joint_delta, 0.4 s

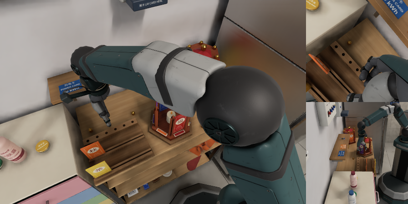R joints 26 31 82 67 21, 536 -207 214, -41 44 -80, 54 -58 -61, 18, tips 16 42 123, 23 74 97, 5 75 103. Torso joints 576. Base. Camera 317 54 730, 13 -58 -80, -98 -20 -1

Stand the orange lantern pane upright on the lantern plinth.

R419542467487571499t500500500i500499500m500499500 B500500500
